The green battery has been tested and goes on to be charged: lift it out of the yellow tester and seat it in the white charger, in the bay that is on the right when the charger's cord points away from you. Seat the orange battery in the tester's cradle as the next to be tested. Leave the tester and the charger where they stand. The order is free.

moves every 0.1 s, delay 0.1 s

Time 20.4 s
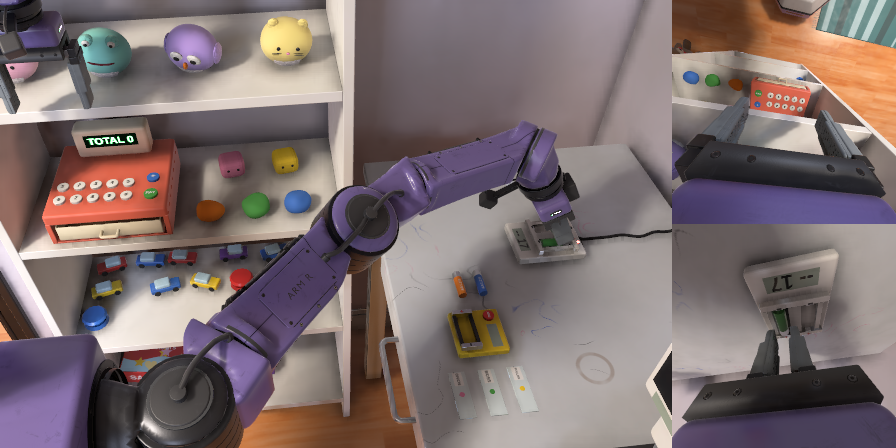C545 R592690439545589507485500599019e498631387 L393627442500600500401500489094e354604374

R467482488497470509500e473454505
R461491486495463511500e479456499
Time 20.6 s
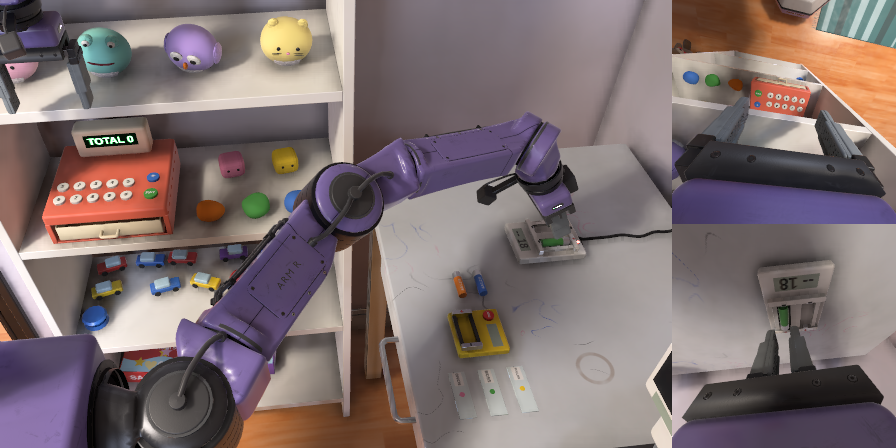C545 R587687437540591512469500595019e493624389 L392627442500600500401500489094e354604374

R459497485494460512500e488459492
R459500485492459511500e493467490
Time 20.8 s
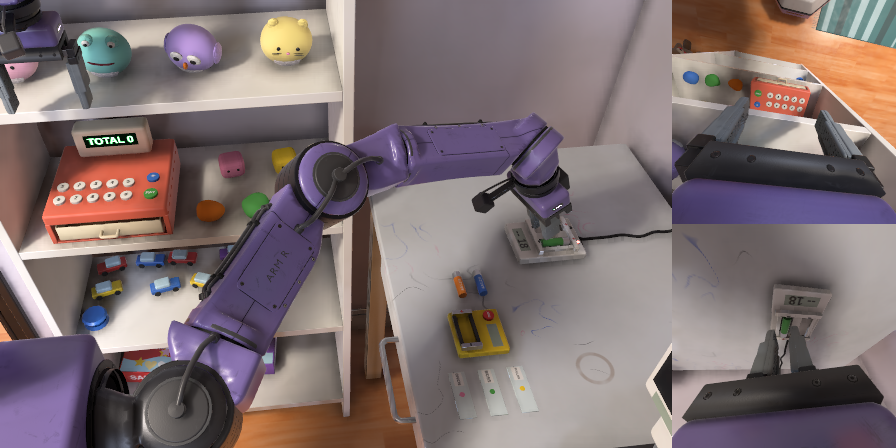C545 R580686435530594518448500585019e490616388 L392627442500600500401500489094e354604374

R460501484491459510503e496472489
R459501484490459509500e495477491
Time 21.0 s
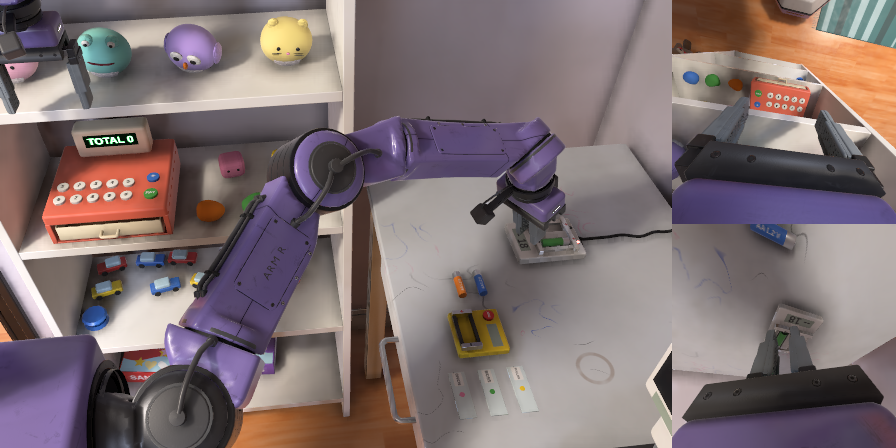C545 R573686432520596519429501570021e489611386 L392627442500600500401500489094e354605374

R460500483489459508500e494481493
R460501482488459507500
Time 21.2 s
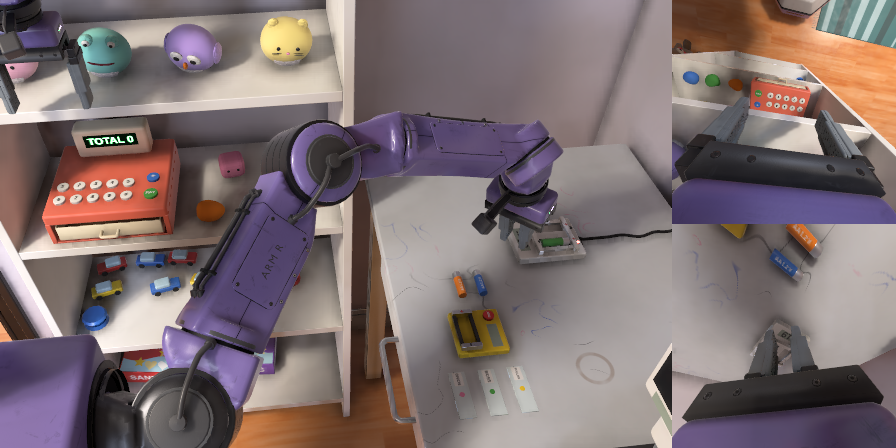C545 R566686429511598517414501551022e488607384 L392627442500600500401500489094e354604374

R461502481487460506500
R462504481487460504500
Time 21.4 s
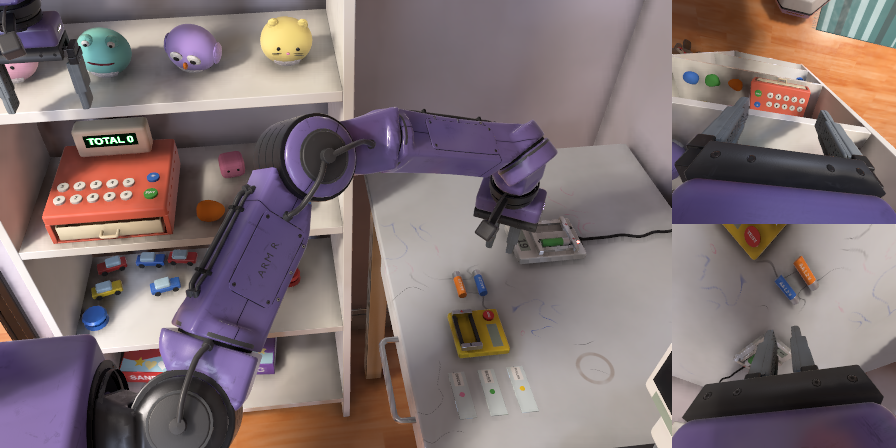C545 R559686426504599512404501528022e486604384 L392627442500600500401500489094e354604374

R464507481488463502503
R470511484491472501500e480494504
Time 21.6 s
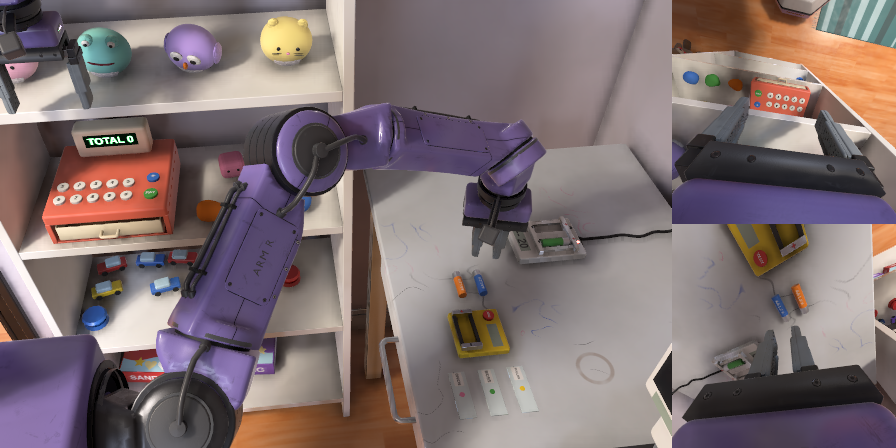C545 R553687422501600505400501505022e483602383 L392627442500600500401500489094e354604374

R476514488494483501500
R486513493
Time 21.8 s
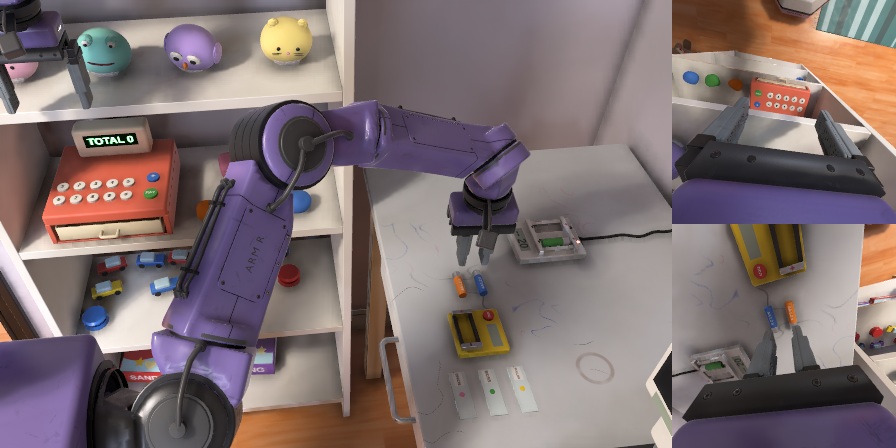C545 R548689420500600501400500492025e480601384 L392627442500600500401500489094e354604374

R493511497
R498507499
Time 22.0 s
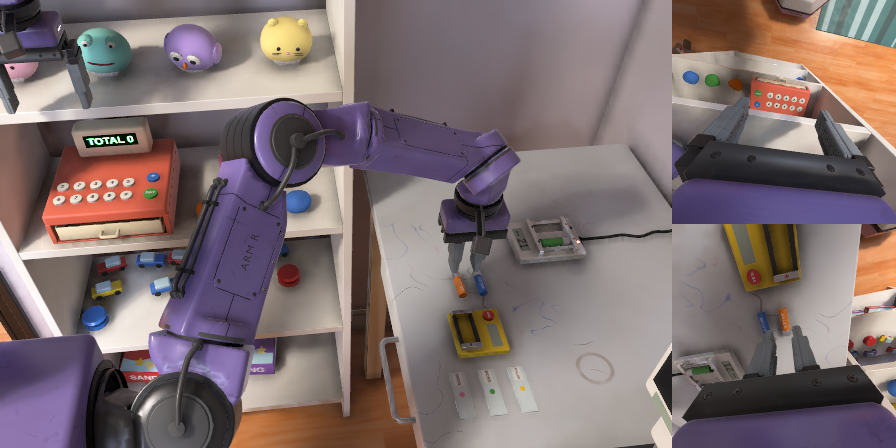C545 R547692419500600500400500490025e479601385 L392627442500600500401500489094e354604374

R499505499
hold
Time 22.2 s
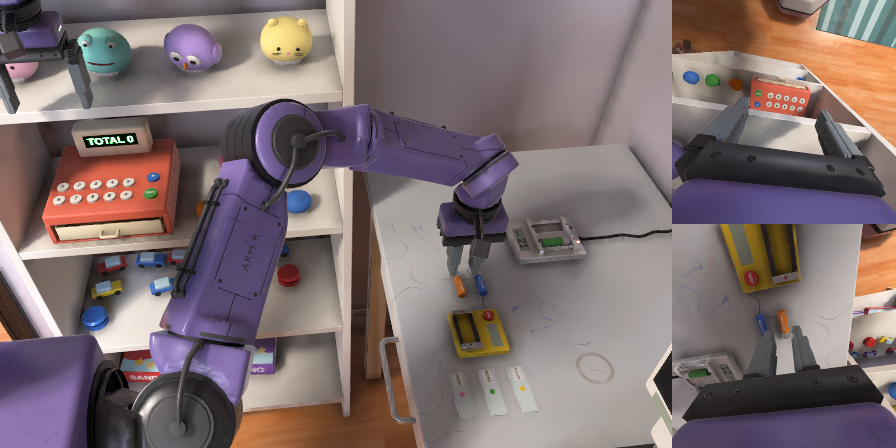C545 R547693419500600500400500490025e479602385 L392627442500600500401500489094e354604374

hold
hold
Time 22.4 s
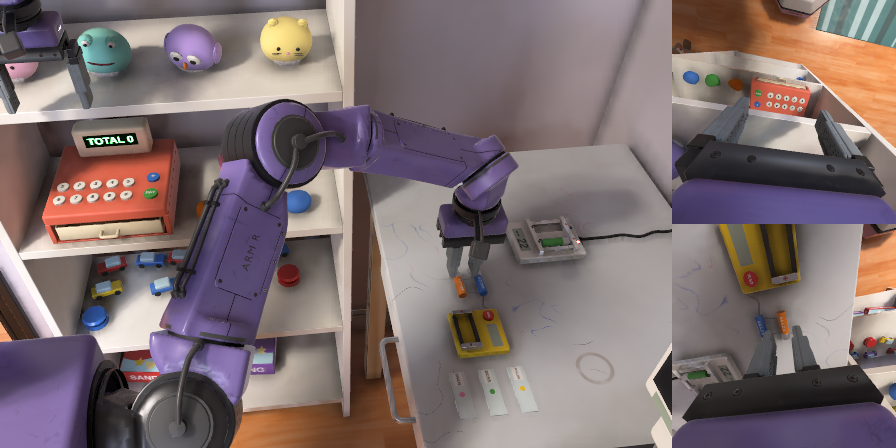C545 R547693419500600500400500490025e479602385 L392627442500600500401500489094e354604374

R500505500
R500511500500499500500
R500518500
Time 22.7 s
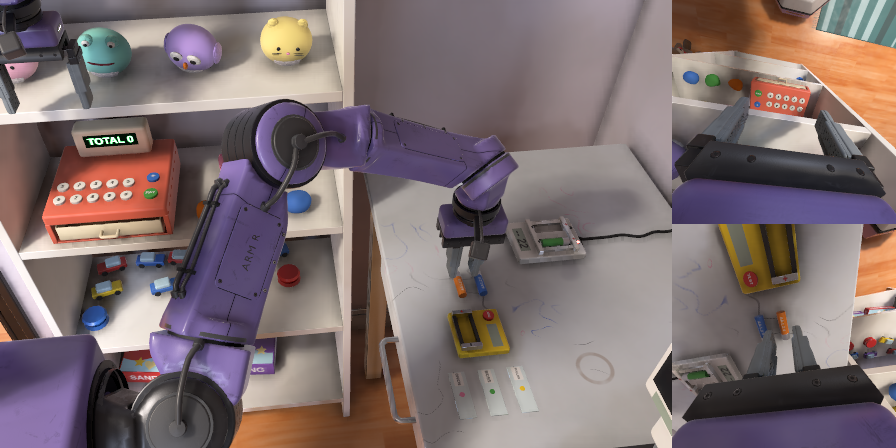C545 R547694419500600500400500490025e479602385 L392627442500600500401500489094e354604374

R500519500
R500516499
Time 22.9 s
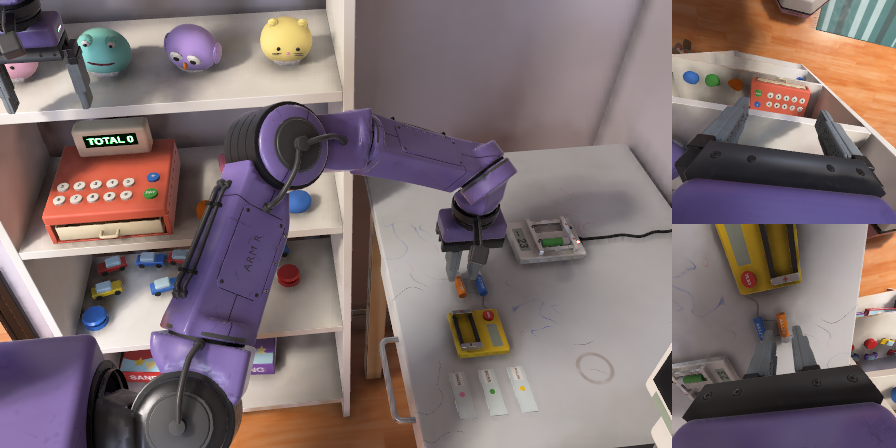C545 R547697419500600500401500489025e480604386 L392627442500600500401500489094e354604374

R500511499
R500506500
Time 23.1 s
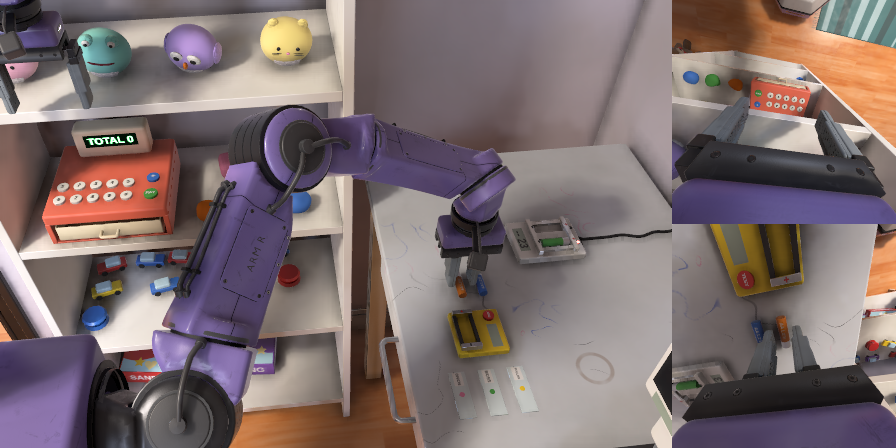C545 R547700419499600500401499489025e481605386 L392627442500600500401500489094e354604374

R499504500
hold
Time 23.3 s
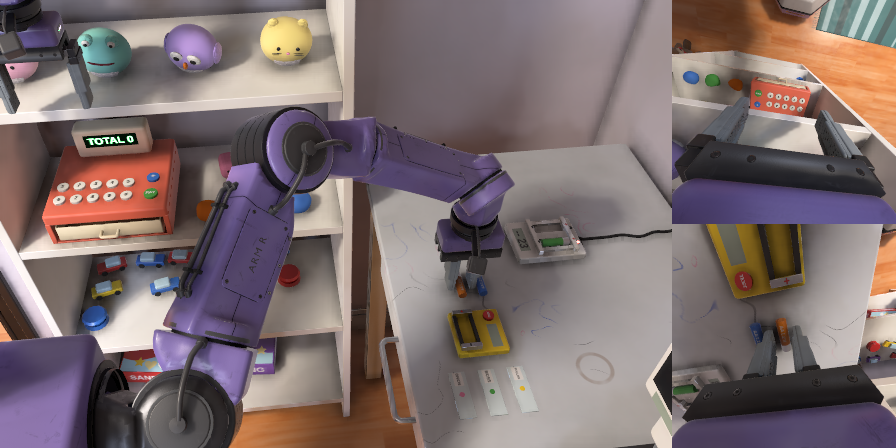C545 R547701419499600500401499489025e481605387 L392627442500600500401500489094e354604374

hold
hold
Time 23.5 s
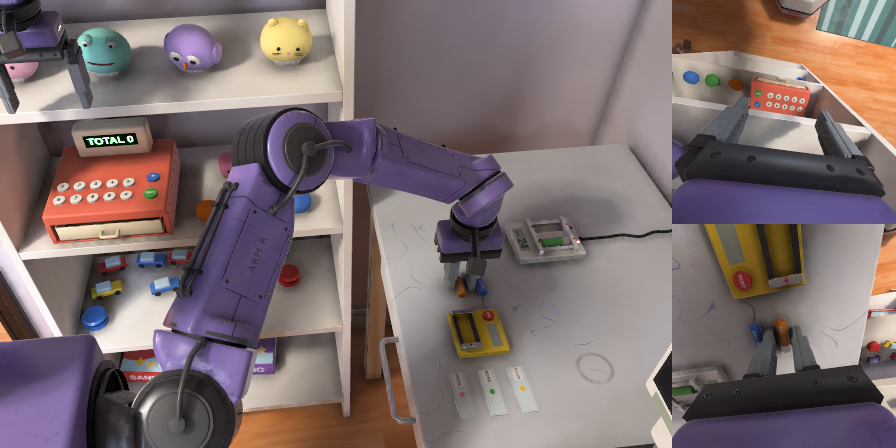C545 R546702419499600500401500489025e481605387 L392627442500600500401500489094e354604374

R500499500500500499475
hold
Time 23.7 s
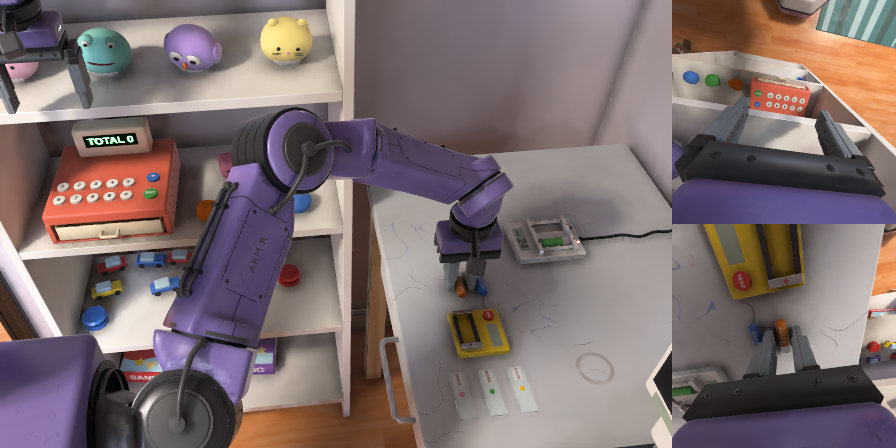C545 R546701419500600500401500489013e481605387 L392627442500600500401500489094e354604374

hold
hold
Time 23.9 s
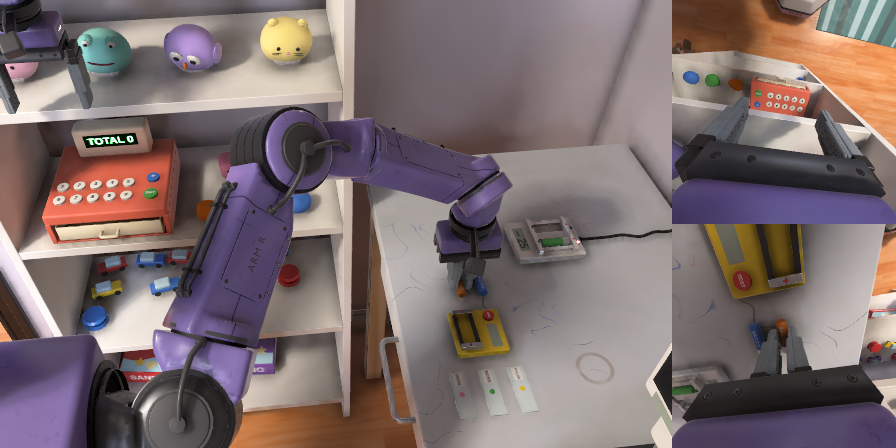C545 R547701419500600500401500489013e480605387 L392627442500600500401500489094e354604374

R500499500
R500495500
R500489499
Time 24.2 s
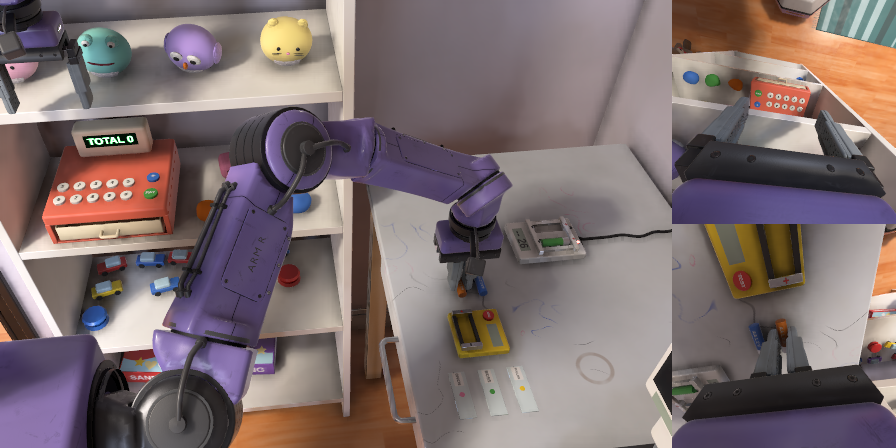C545 R547701419500600500401500489013e480605387 L392627442500600500401500489094e354604374

R500477497e494490496
R499466493e491483492
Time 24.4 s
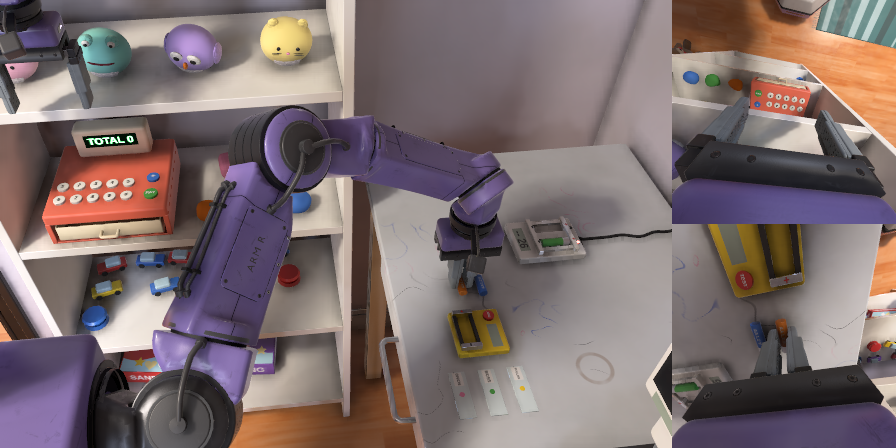C545 R547698419500600500401501489013e480604386 L392627442500600500401500489094e354604374

R498460478e488475487
R497462463e487470482
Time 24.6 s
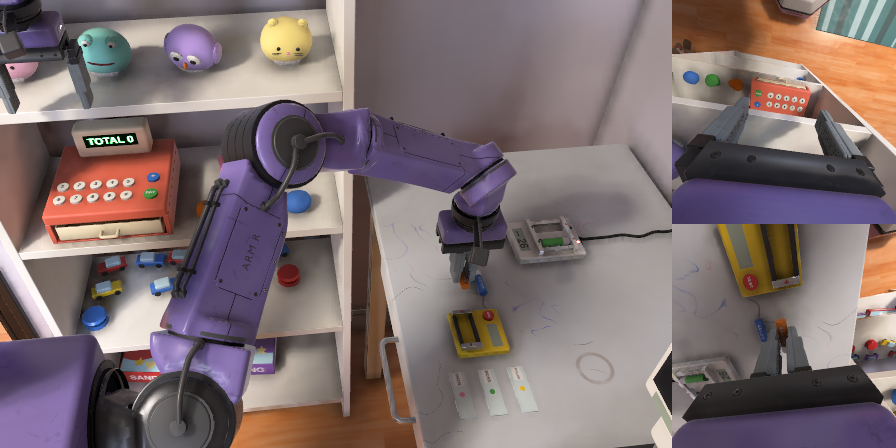C545 R547691417501600500401501489013e477600384 L392627442500600500401500489094e354605374

R497476447e489472482
R497491443e493478484
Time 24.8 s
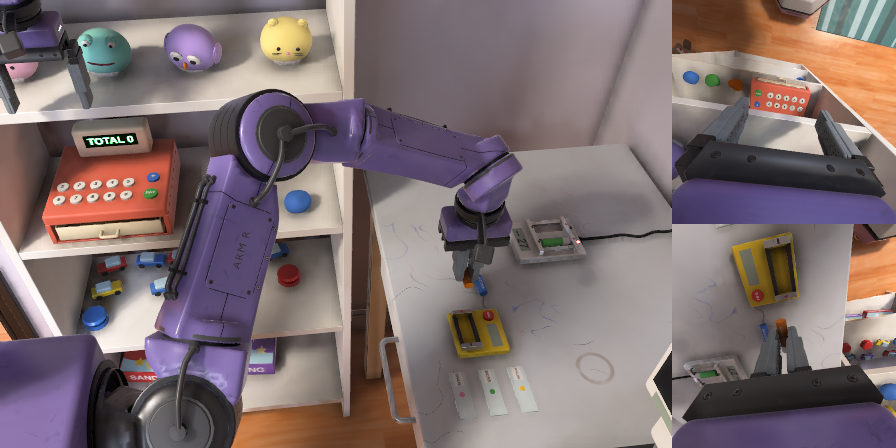C545 R546686408501600501401501489013e475594381 L392627442500600500401500489094e354605374

R498506451e498487489
R498513465e502495495
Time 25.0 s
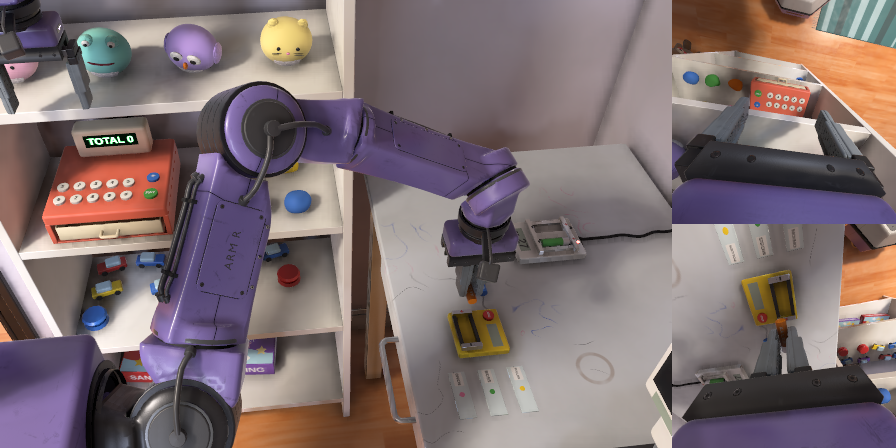C545 R546686399501600501401501489013e474591378 L392627441500600500401500489094e354604374

R499514481
R499511492
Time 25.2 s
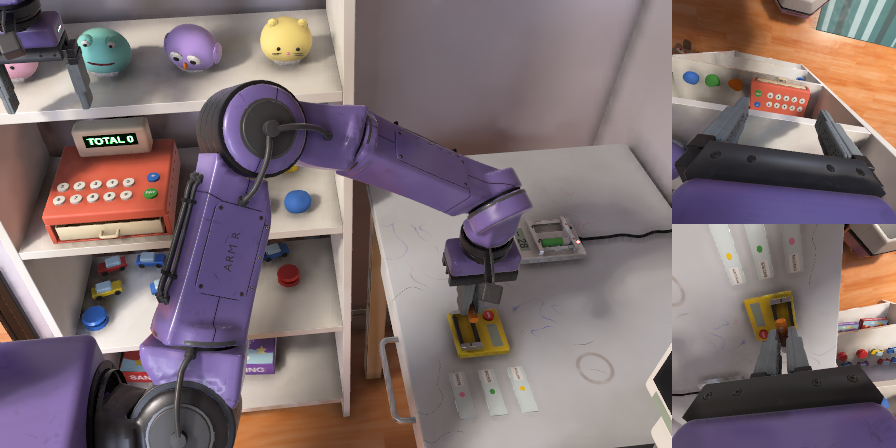C545 R546689394500600500401500489013e475591378 L392627442500600500401500489094e354604374

R500507498
R500505499
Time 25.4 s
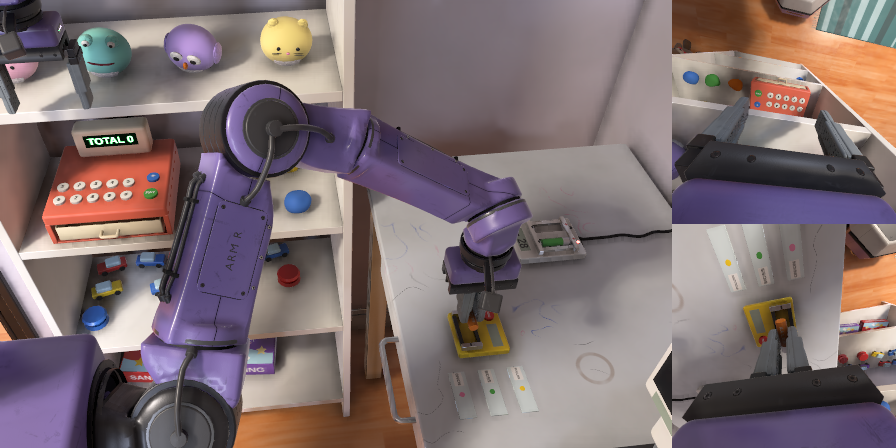C545 R546690394500600500401500489013e475591378 L392627442500600500401500489094e354604374

hold
R500501500
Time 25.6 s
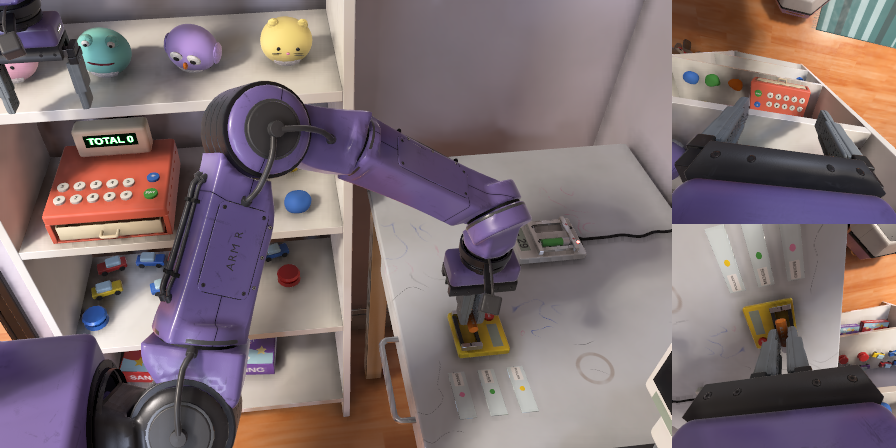C545 R546691394500600500401500489013e476592378 L392627442500600500401500489094e354604374

hold
hold
R499505500
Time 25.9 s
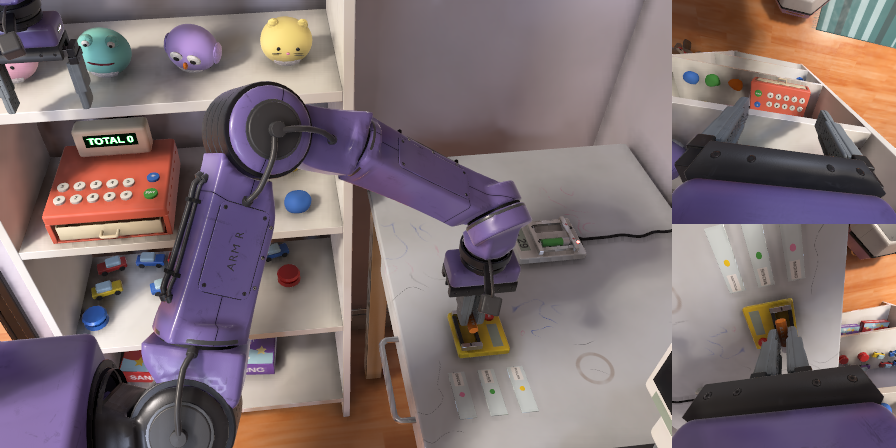C545 R546691394500600500401500489013e476592378 L392627442500600500401500489094e354604374

R499510499
R499515499
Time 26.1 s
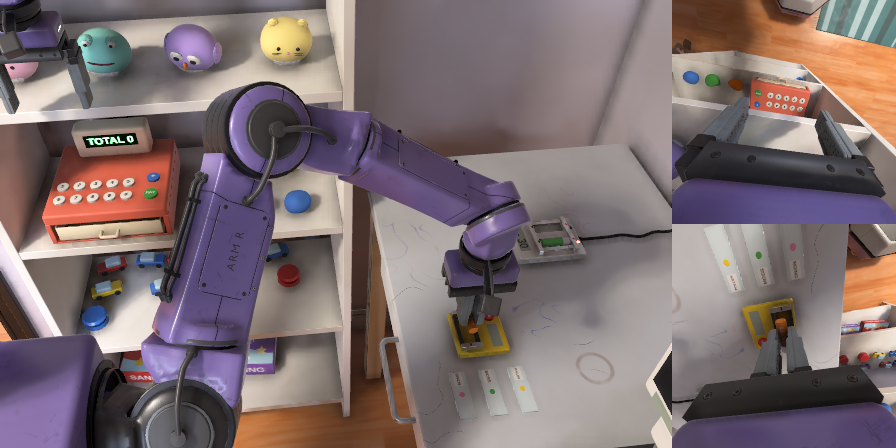C545 R546692394500600500401500489013e476592379 L392627442500600500401500489094e354604374

R499515500
R500513500
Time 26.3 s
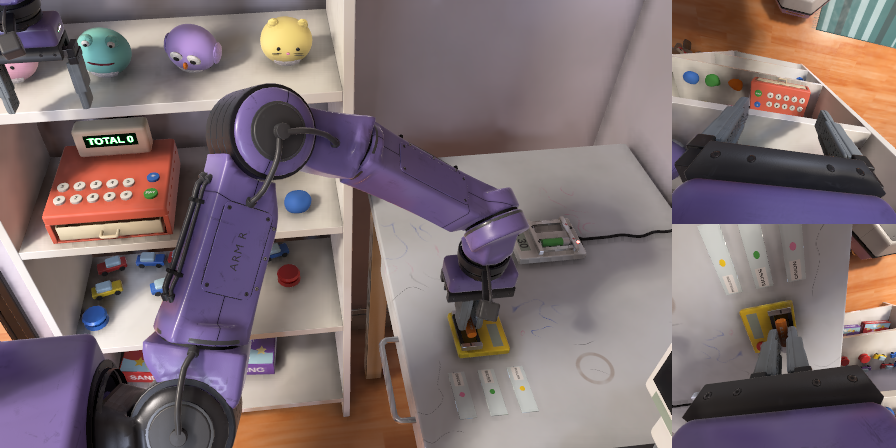C545 R545695394500600500401500489013e477593379 L392627442500600500401500489094e354604374

R500509500
R500505500
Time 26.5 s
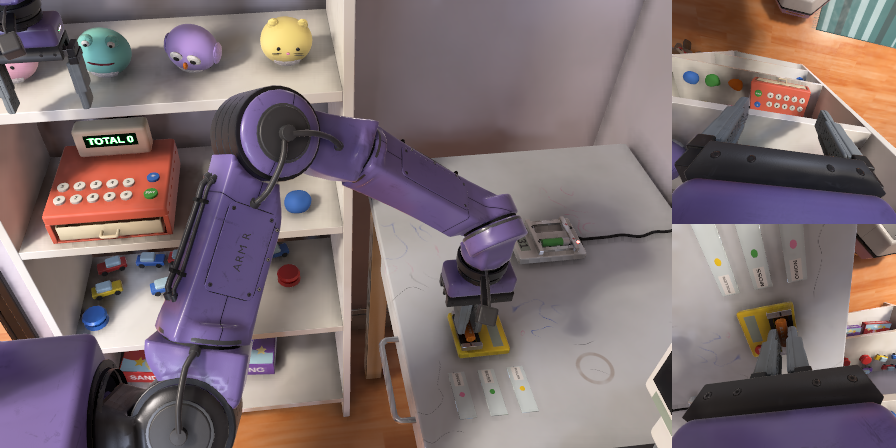C545 R546697394500600500401500489013e478594379 L392627442500600500401500489094e354604374

R499503500
hold
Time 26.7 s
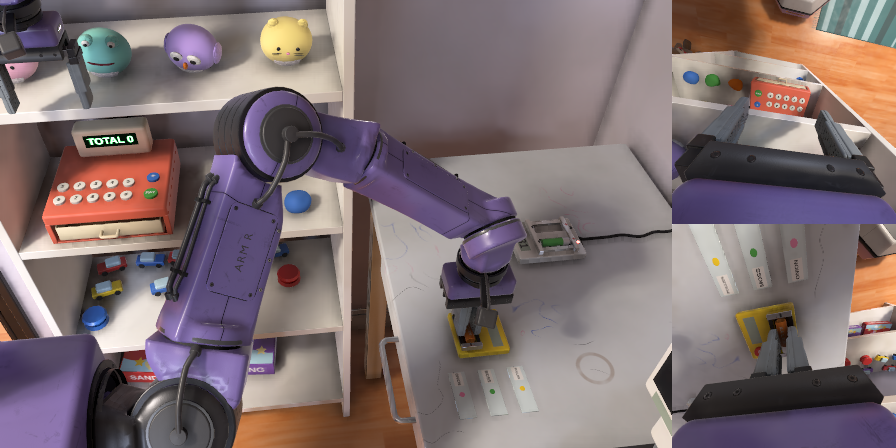C545 R546698394500600500401500489013e478594380 L392627442500600500401500489094e354604374

hold
hold
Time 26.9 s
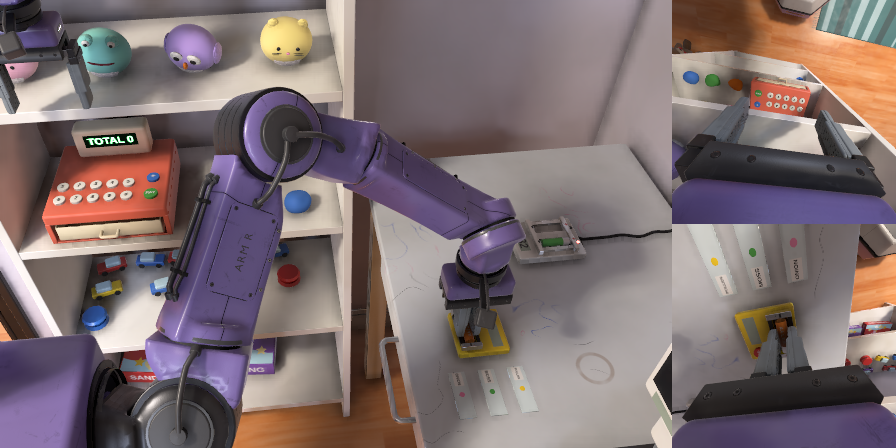C545 R545698394500600500401500489013e478594380 L392627442500600500401500489094e354604374

R500500500500500500510
R500499500500500500505
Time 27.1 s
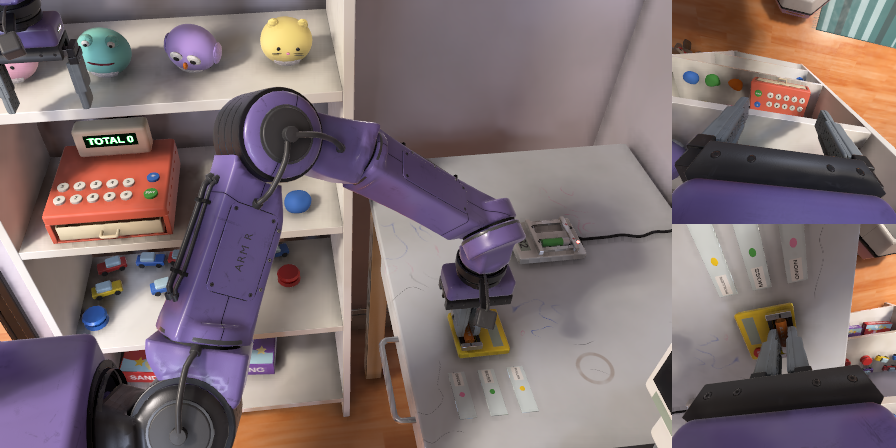C545 R545698394500600500401500489024e478594380 L392627442500600500401500489094e354604374

hold
R500495499
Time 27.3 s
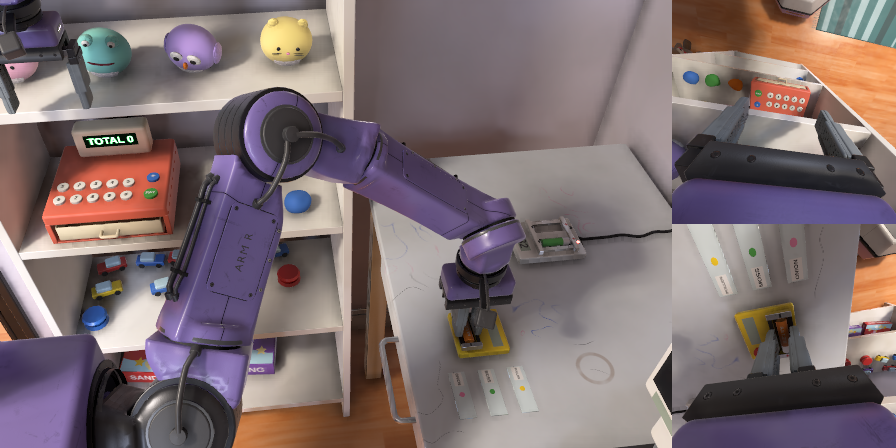C545 R545698394500600500401500489018e478594380 L392627442500600500401500489094e354604374

R500488499
R499474499e489491495
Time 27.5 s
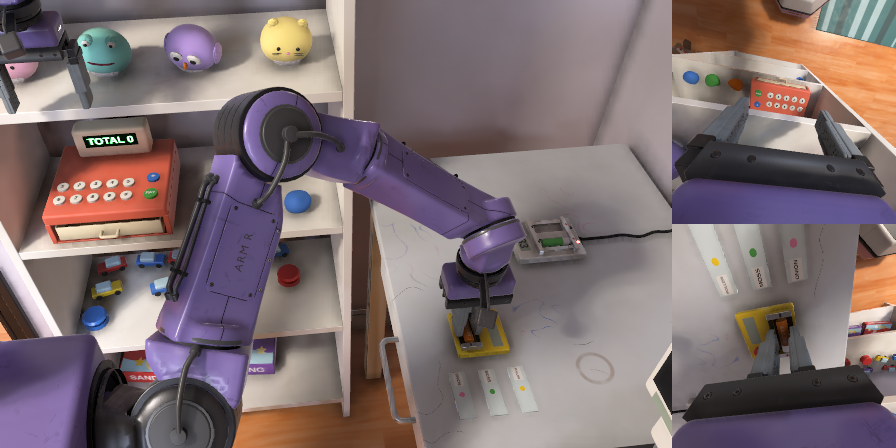C545 R545697394500600500401500489018e478593379 L392627442500600500401500489094e354604374

R496460498500500500540e483485491
R490451493500500500540e476479487
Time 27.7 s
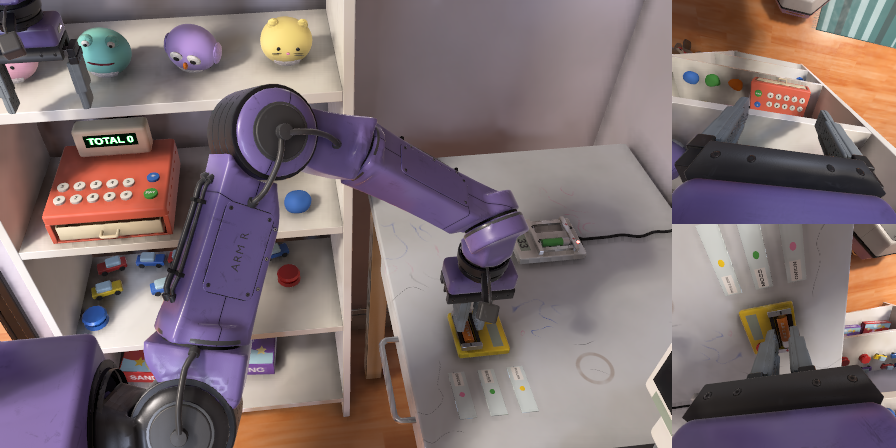C545 R545691393500600500401500489022e475591378 L392627442500600500401500489094e354604374

R485449489500500500540e473477483
R484459488500500501540
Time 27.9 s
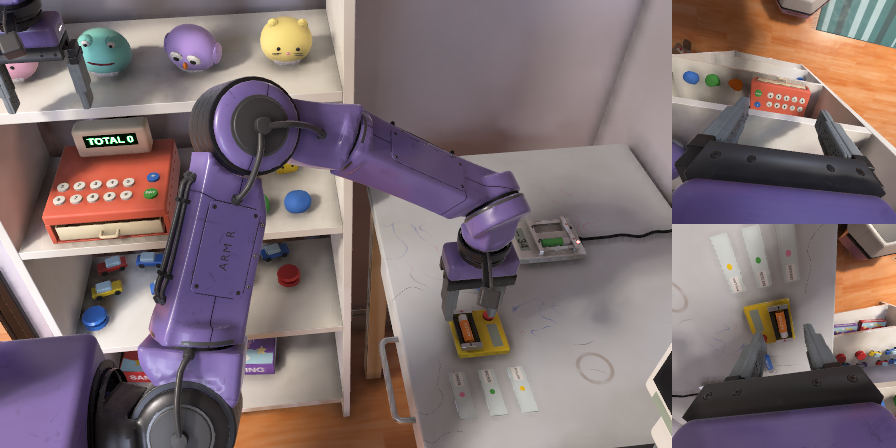C545 R543682392501600500401501489062e470587375 L392627442500600500401500489094e354604374

R487471489
R492486493
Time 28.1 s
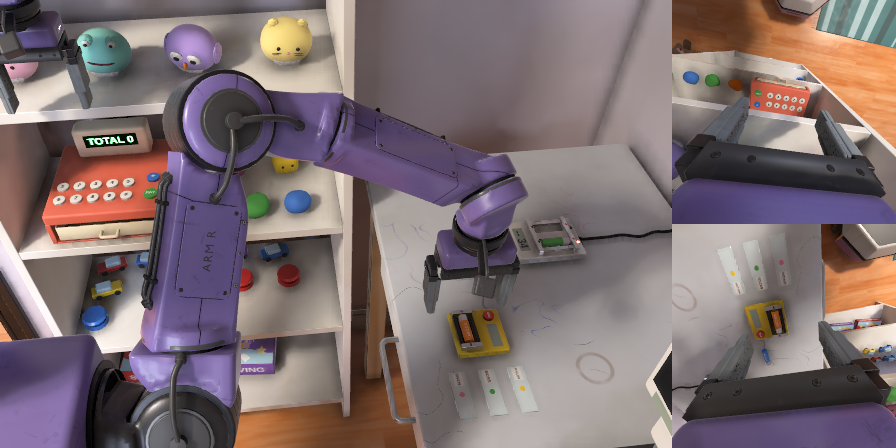C545 R540676390500600500401500489094e467584372 L392627441500600500401500489094e354604374

hold
R499499500499500500500
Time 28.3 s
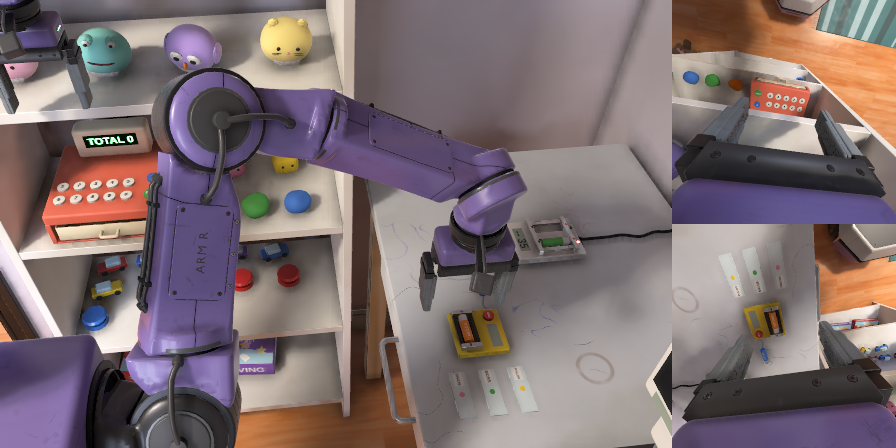C545 R540674389500600500401500490094e466583371 L392627442500600500401500489094e354604374

hold
hold
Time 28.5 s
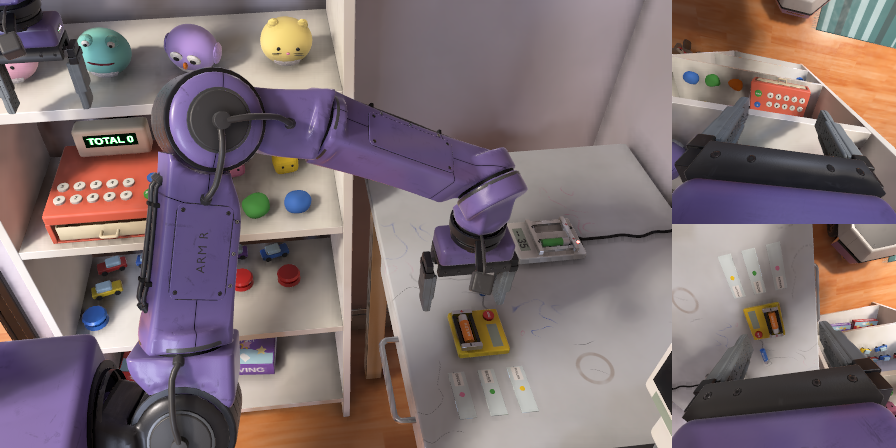C545 R540674389500600500401500490094e465583372 L392627442500600500401500489094e354604374

hold
hold
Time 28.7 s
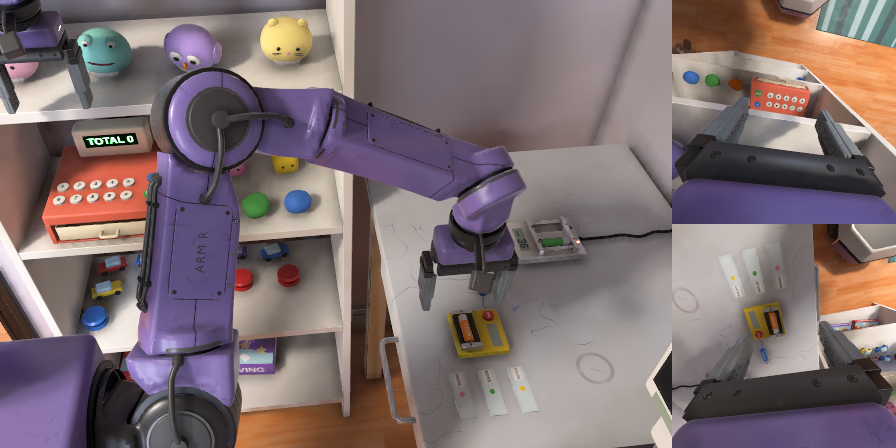C545 R539674389500600500401500490094e465584372 L392627442500600500401500489094e354604374

hold
hold
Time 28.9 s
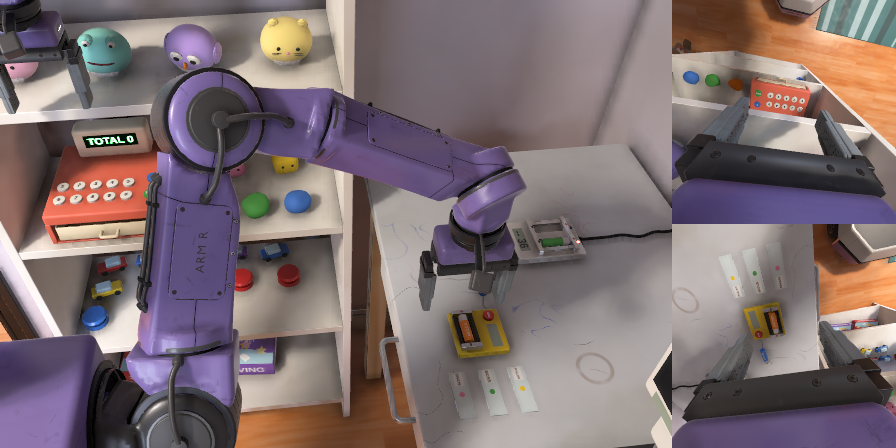C545 R540674389500600500401500490094e465584372 L392627442500600500401500489094e354604374

hold
hold
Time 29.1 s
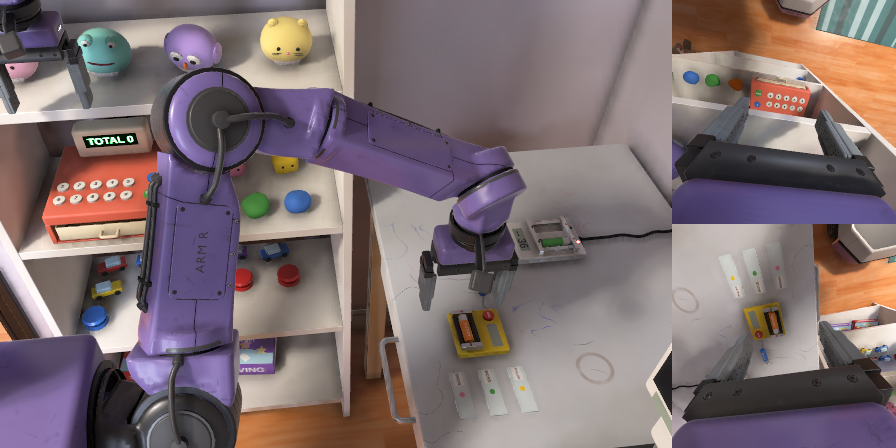C545 R539674389500600500401500490094e465584372 L392627442500600500401500489094e354604374

hold
hold
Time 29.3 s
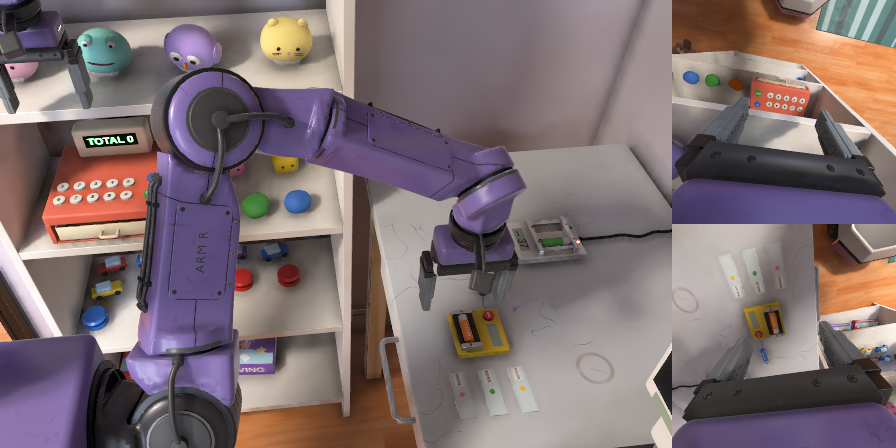C545 R539674389500600500401500490094e465584372 L392627442500600500401500489094e354604374

done
